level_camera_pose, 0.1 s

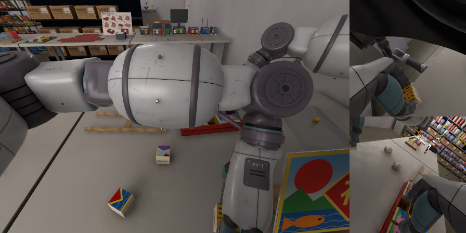R 204 328 458, 0 100 0, -99 0 -14, 53, tips 22 22 153, 30 95 155, 6 94 155. L 105 342 102, 0 100 0, 23 0 97, 39, tips 22 -28 153, 30 -88 155, 5 -88 155. Base. Camera 432, 0 63 77, 100 0 0
R551582364500600500401500486053t500500500i500500500m500500500 L526586275500600500523500597039t500500500i500500500m500500500 B500500500

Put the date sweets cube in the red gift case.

R552581367500600500400500491053t500499500i500501500 L527580283500600501499499600025t501490498i500507499m500504499
